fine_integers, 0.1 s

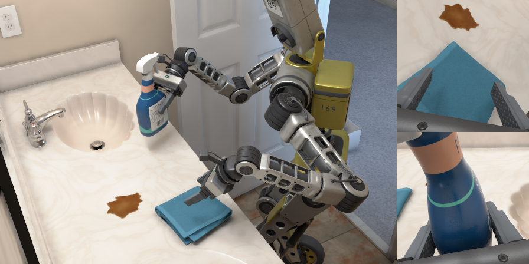R 478 203 159, 27 82 -50, 95 -31 0, 62. L 240 482 98, 71 -4 -71, -6 -100 0, 83. Camera -131 1458 1063, 28 -76 -59, -95 -32 -4
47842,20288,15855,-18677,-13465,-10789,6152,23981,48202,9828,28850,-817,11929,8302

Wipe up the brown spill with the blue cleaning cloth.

47785,20230,16078,-18629,-13436,-10845,5345,24243,48380,7227,28855,-809,11935,8302
